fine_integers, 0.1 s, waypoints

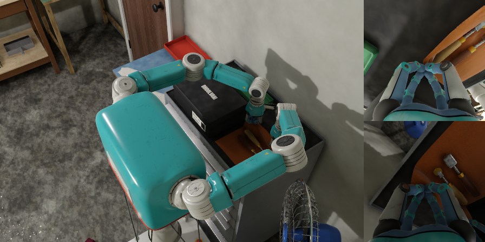R 536 -120 1030, 1 -2 -100, -1 100 -2, 1, tips 0 -8 120, 6 0 119, 0 6 119, -6 0 119. L 532 43 1029, 0 0 -100, 0 -100 0, 4, tips 0 9 119, 6 0 118, 0 -8 119, -7 0 119. Base. Camera -229 -694 2277, 30 56 -77, 86 -51 -4
53600,-11996,102978,-168,31332,-254,52,0,-774,11991,647,0,11889,0,618,11922,-631,0,11930,53184,4278,102932,31406,-65,67,366,0,942,11947,632,0,11816,0,-765,11852,-735,0,11894,0,0,0

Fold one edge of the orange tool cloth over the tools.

49061,-11946,103203,-171,31372,-259,0,0,649,11015,-1431,0,10337,0,-1478,10299,1567,0,10316,48627,4208,103202,31398,-71,-4,0,0,-331,11095,-1154,0,10468,0,1193,10420,1338,0,10387,-15,-1,0
